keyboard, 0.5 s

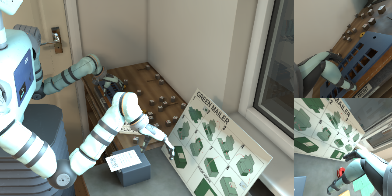R 31 757 824, 2 100 -10, 95 -5 -29, 81, tips 13 -10 103, 18 89 104, 3 90 105. L -166 858 1362, -2 100 7, -92 1 -39, 70, tips 13 2 105, 20 -81 106, 5 -81 105. Base. Camera 933, 0 55 84, 100 0 0

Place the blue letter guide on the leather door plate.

L> f8 x15 thumb -1 1 1
